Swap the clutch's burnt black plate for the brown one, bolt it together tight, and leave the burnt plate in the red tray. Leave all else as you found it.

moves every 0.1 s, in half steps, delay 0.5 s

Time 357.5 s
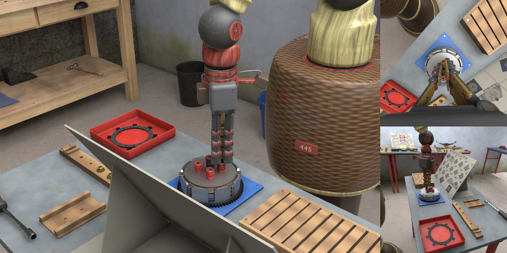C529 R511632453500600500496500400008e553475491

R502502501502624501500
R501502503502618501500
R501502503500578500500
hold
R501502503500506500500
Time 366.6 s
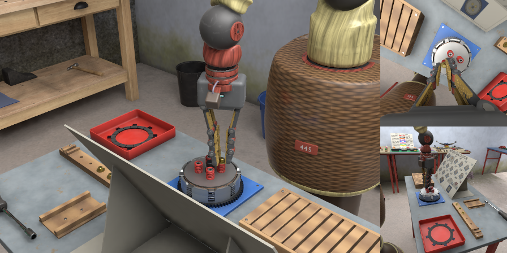C529 R512632453500600500403500522016e553475491

R499486502500380500500
R499494502498378499500
R499498502498378499500
R499498502500380500500
R501496503500378500500
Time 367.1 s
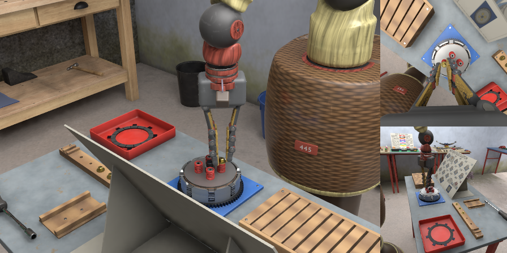C529 R512631453500600500401500490016e553474492

R501496503500378500500
R499496502500378500500
R499498502500378500500
R499498502499378497500
R499498502499380497500
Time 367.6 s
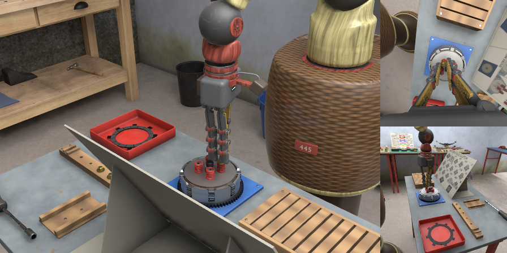C529 R511630453500600500463500407016e554474492

R500496500500380500500
R502496501499378502500
R502496501500378500500
R501498503500378500500
R499498502498378499500
